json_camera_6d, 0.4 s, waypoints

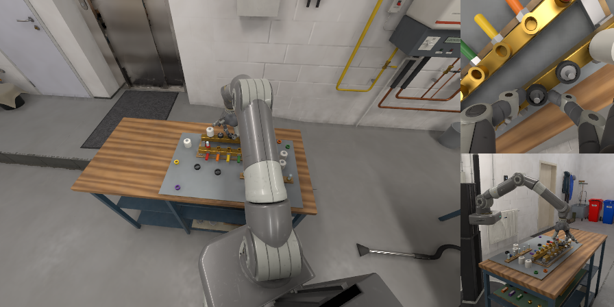R 2 -116 1076, 0 63 78, -67 -58 47, 33, tips 0 -30 176, 30 124 158, 0 27 178, -30 125 157. Base. Head -22 51. Camera 861, 0 -63 -77
{"arm": {"position": [0.002, -0.116, 1.076], "rotation": [-0.743, 0.517, -0.426, -0.669, -0.578, 0.467], "gripper": 0.033, "thumb": [0.000, -0.030, 0.176], "index": [0.030, 0.124, 0.158], "middle": [0.000, 0.027, 0.178], "ring": [-0.030, 0.125, 0.157]}, "base": [0.000, 0.000, 0.000], "head": [-0.390, 0.886]}

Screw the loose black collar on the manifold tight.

{"arm": {"position": [0.002, -0.116, 1.077], "rotation": [-0.995, -0.078, 0.061, 0.099, -0.773, 0.626], "gripper": 0.015, "thumb": [0.000, -0.021, 0.173], "index": [0.030, 0.112, 0.167], "middle": [0.000, 0.013, 0.173], "ring": [-0.030, 0.115, 0.165]}, "base": [0.000, 0.000, 0.000], "head": [-0.390, 0.886]}
